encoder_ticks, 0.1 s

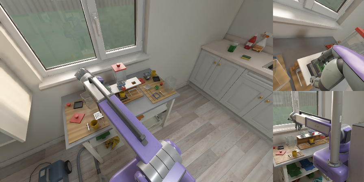R joints -7 97 143 -32 -80 71, 742 -1 263, 6 6 -100, 47 -88 -3, 38, tips 15 22 122, 23 74 123, 7 74 123, -8 32 78, -18 32 71. Torso joints 692. Base. Camera 23 124 874, 58 -41 -71, -58 -82 0
1967,3150,143,1688,1137,2859,38,15,22,122,23,74,123,7,74,123,-8,32,78,-18,32,71,692,0,0,2048

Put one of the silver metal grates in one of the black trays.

1961,3131,93,1756,1278,2699,58,15,10,122,23,86,123,7,85,123,-8,31,78,-18,33,71,691,0,0,2048
